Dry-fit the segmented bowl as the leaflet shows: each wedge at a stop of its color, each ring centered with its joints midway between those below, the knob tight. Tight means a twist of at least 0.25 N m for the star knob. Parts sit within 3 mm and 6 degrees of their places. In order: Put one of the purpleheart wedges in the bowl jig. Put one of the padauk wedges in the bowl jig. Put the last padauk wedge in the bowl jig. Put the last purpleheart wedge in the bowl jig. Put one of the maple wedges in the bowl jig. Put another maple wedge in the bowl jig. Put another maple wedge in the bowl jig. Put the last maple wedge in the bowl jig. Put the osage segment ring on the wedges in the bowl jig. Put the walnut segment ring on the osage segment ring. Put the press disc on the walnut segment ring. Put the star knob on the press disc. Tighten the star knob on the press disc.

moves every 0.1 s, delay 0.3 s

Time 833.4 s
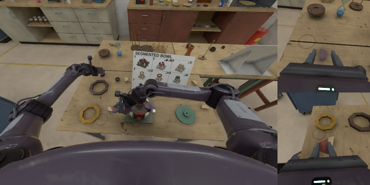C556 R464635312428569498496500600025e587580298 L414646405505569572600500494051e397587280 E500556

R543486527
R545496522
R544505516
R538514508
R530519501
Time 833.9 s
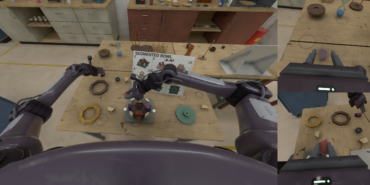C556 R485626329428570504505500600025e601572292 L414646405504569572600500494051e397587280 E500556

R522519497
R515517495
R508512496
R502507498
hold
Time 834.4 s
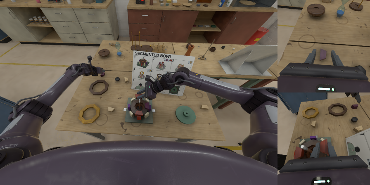C556 R499635330428569504505500600025e609572284 L414646405504569572600500494051e397587280 E500556

hold
hold
hold
hold
hold
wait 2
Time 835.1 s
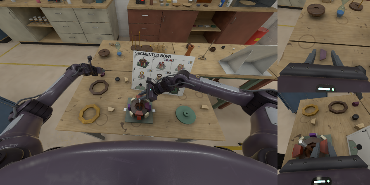C556 R500637330428570504505500600025e610573284 L414646405504569572600500494051e397587280 E500556

hold
hold
hold
L500499499
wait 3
R502502498 L501503500
R502505497 L501508502
R501507498 L501513504
R501507500 L501516505
R501506500 L502517503
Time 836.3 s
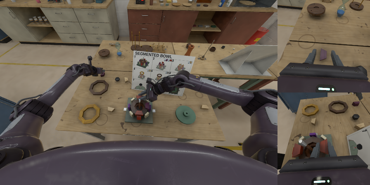C556 R500638330428570504505500600025e610573284 L414648406505569572600500494051e398587281 E500556

R501505500 L500513501500500500460
R500503499 L500508499500500500460
R500501499500501500510 L501504499500500500460
hold
R501500499500500500500 L500499498500500500460
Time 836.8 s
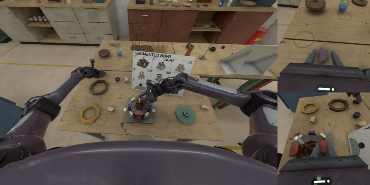C556 R500641330428570504505500600025e609574284 L414656408505569572600500494051e403589284 E500556

L500498498500500500468
hold
hold
hold
hold
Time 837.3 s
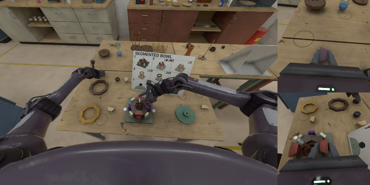C556 R500641330428570504505500600035e609575284 L414657408505570572600500494026e403589284 E500556

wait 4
R500496499 L502495498
R501491499 L505492496
R505484500 L514489489
R512479501 L526487482
R528479502500502501500 L533485474
R543483503500505501515 L536485469
R550486503500508501500 L536486466
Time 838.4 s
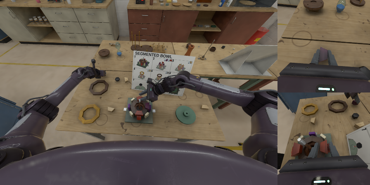C556 R503635331428570504505500600035e611572282 L421653404505570572600500494026e400590280 E500556

R551487503500510502500 L535487464
R551489504500511502500 L533488463500499500500
R550491505500511502500 L531489462
R550492507500511502500 L530490462
R550492508501512502500 L530490461e498506489
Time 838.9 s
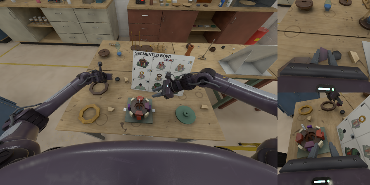C556 R528628333428568515521500598045e625563265 L439645386504569572600500494026e392591271 E500556

R551493509501512502500 L530490460
R551494510501511501500 L529490460
R550495513501511501500 L529491460
R549496515501512502500 L529491460
R549498516501512502500 L528491460
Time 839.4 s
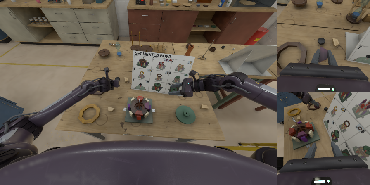C556 R557624339431565532542500591050e630556248 L456640364504569572600500495026e390593264 E500556

R549498518501511501500 L528492459
R548499521501511501500 L528493459
R547501522501512501500 L528494459
R546503524501512501500 L526496461
R544504526502512501500 L523498464
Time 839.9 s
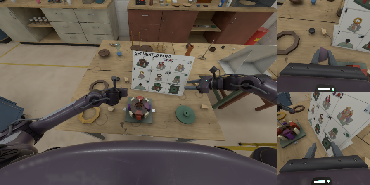C556 R584623349438562547561500580050e631553243 L472635342504569572600500495026e391596262 E500556

R542507528502512501500 L520500469
R541511530502512501500 L517503473
R538516531501512501500e494513526 L513505478
R533521531501512501500 L510505483
R526524530502511500500 L505505490
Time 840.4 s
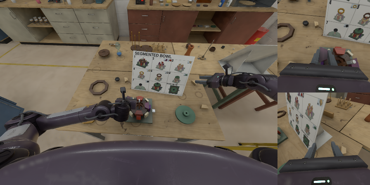C556 R609627365448559562577501564050e630558250 L485635324504569572600500495026e394592273 E500556

R519529524502510500500 L501504496
R510528517502509500500
R504524510501507500500
R500516504501504500500 L499500498
R499508501501502499500
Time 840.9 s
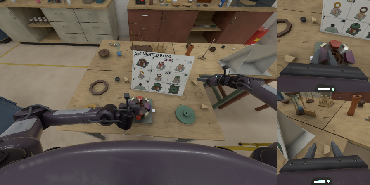C556 R622641379460557572588501548050e624567262 L488637320504570572600500495026e396591276 E500556

R499503499
R499500499
hold
hold
hold
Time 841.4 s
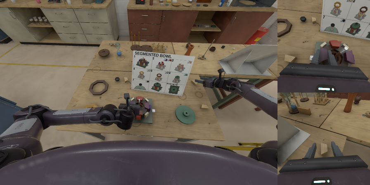C556 R623646381463556574589500545050e623570264 L488637320504570572600500495026e397591277 E500556

hold
hold
R497498499 L498500499
L498501499
R498498499
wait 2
R498502501 L499501500
R497507503 L499503501
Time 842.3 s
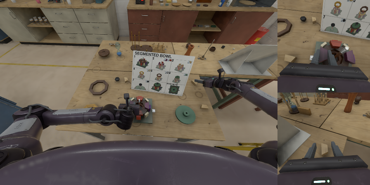C556 R622646381463556574589500545050e623570264 L488637320504570572600500495026e396591277 E500556

R496513504 L499505501
R497516505 L498506500
R497515504 L498506499
R498512501500500500460 L498505499
R499508499500500500460 L499504498
